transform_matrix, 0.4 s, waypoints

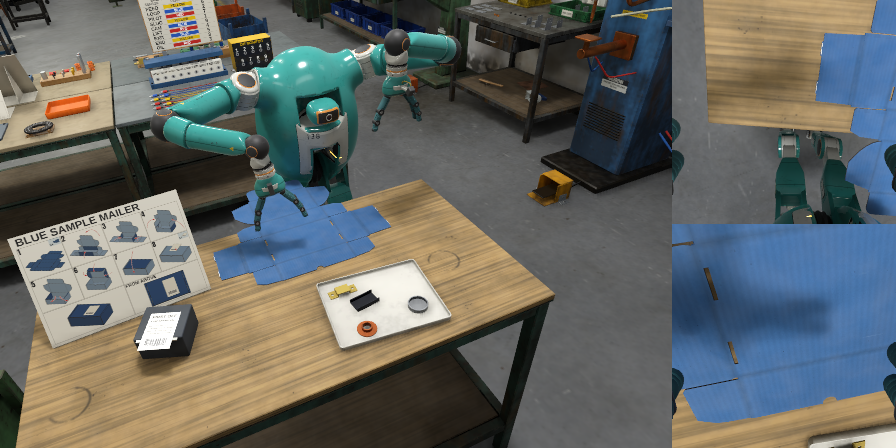R 444 -282 930, 19 10 -98, 12 98 12, 126, tips 0 -75 146, 12 74 147, -12 74 147. L 418 137 1136, 0 0 -100, 0 -100 0, 126, tips 0 75 145, 12 -74 147, -12 -74 147. Base. Camera 1575 -541 1739, -75 29 -59, 41 91 -7
right matrix: -0.975 0.121 0.186 0.444 0.142 0.985 0.100 -0.282 -0.171 0.123 -0.978 0.930; gripper: 0.126; thumb: 0.000 -0.075 0.146; index: 0.012 0.074 0.147; middle: -0.012 0.074 0.147
left matrix: 1.000 0.003 0.001 0.418 0.003 -1.000 0.002 0.137 0.001 -0.002 -1.000 1.136; gripper: 0.126; thumb: 0.000 0.075 0.145; index: 0.012 -0.074 0.147; middle: -0.012 -0.074 0.147
base: 0.000 0.000 0.000

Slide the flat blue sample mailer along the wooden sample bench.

right matrix: -0.999 0.034 0.006 0.401 0.034 0.999 0.024 -0.309 -0.005 0.024 -1.000 0.924
left matrix: 1.000 0.003 0.002 0.418 0.003 -1.000 0.002 0.137 0.002 -0.002 -1.000 1.137
